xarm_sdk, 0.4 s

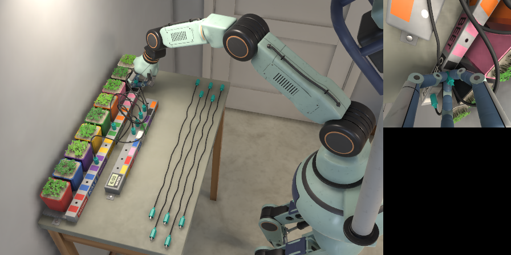R 683 -246 898, 43 -1 -90, 90 -5 43, 6, tips 0 -8 141, 11 7 144, -10 7 144. Base. Camera 214 810 1909, 16 -65 -74, -97 -23 0
arm.set_servo_cartesian([683.2, -246.1, 897.9, 154.6, -0.6, 87.1])
arm.set_gripper_position(35)
arm.move_thumb(0.0, -7.7, 141.0)
arm.move_index(10.8, 6.8, 143.8)
arm.move_middle(-10.2, 6.9, 143.7)
base.move(0.0, 0.0, 0.0)

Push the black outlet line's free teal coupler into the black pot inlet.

arm.set_servo_cartesian([683.7, -246.3, 899.5, 154.6, -0.8, 87.1])
arm.set_gripper_position(173)
arm.move_thumb(0.0, -25.6, 147.2)
arm.move_index(22.1, 12.6, 147.0)
arm.move_middle(-22.5, 12.6, 146.9)
